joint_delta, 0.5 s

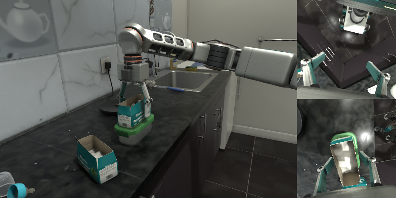R joints 116 66 -87 69 -134 128 93, 608 -610 105, 4 4 -100, -71 70 0, 96. L joints 147 0 -82 81 -93 127 -137, 396 -65 321, 0 0 -100, 0 100 0, 144. Torso joints 180. Camera 748 110 405, -25 -91 -33, -96 28 -4

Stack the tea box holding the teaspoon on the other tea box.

R551486477477476550454499 L500500500501500500500500
